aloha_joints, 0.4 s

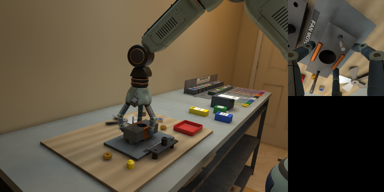R joints -16 32 97 -3 44 18, 489 144 66, 0 0 -100, 100 1 0, 90, tips 0 -61 147, 43 25 147, -42 25 147. Torso joints 286. Base. Camera 44 697 353, 59 -77 -24, -78 -62 7
[-0.280, 0.558, 1.695, -0.054, 0.770, 0.308, 0.64, 0.000, -0.061, 0.147, 0.043, 0.025, 0.147, -0.042, 0.025, 0.147, 0.286, 0.000, 0.000, 0.000]

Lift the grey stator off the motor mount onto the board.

[-0.280, 0.558, 1.696, -0.054, 0.769, 0.308, 0.57, 0.000, -0.061, 0.147, 0.036, 0.021, 0.147, -0.036, 0.020, 0.147, 0.286, 0.000, 0.000, 0.000]
